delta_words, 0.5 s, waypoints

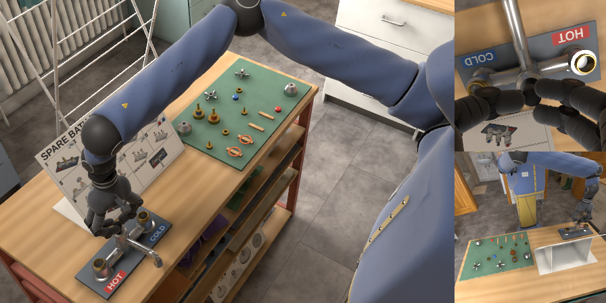R -297 1057 697, -1 100 -2, -78 -2 -63, 8, tips 0 -17 158, 15 14 160, -15 14 160. Base. Camera 1192, -1 74 67, 100 1 0

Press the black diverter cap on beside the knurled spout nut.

R down 6 close 8t500505498i500496498m500495498 B500500500
